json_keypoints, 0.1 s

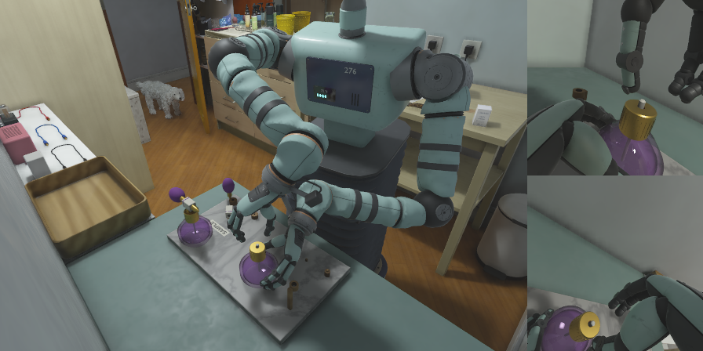R 548 46 135, -2 -1 -100, 72 -69 0, 37, tips 12 15 104, 18 64 105, 3 64 105. L 552 63 47, 65 -54 -53, -64 -77 0, 76, tips 13 12 102, 18 -76 106, 4 -78 106. Base. Camera 897 349 591, -65 -51 -57, -59 81 -4
{"right": {"points": [549.6, 48.0, 254.8, 526.9, 66.2, 134.9, 568.2, 26.7, 134.8], "thumb": [12.1, 14.6, 104.1], "index": [17.7, 64.4, 105.0], "middle": [3.5, 64.3, 104.8]}, "left": {"points": [473.7, 127.7, 110.7, 521.4, 25.6, 47.1, 583.0, 99.9, 47.4], "thumb": [13.2, 12.0, 102.5], "index": [17.6, -76.3, 106.1], "middle": [3.7, -77.7, 106.3]}, "base": [0.0, 0.0, 0.000]}

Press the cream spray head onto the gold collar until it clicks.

{"right": {"points": [545.8, 42.7, 258.2, 520.5, 57.0, 138.3, 567.5, 24.5, 138.1], "thumb": [12.3, 14.7, 104.1], "middle": [3.5, 64.4, 104.7]}, "left": {"points": [474.0, 127.7, 110.2, 526.3, 31.2, 46.8, 578.4, 94.1, 46.7], "thumb": [13.2, -15.0, 106.5], "index": [17.0, -57.0, 106.0], "middle": [4.3, -68.5, 106.0]}, "base": [0.2, 0.1, 0.000]}
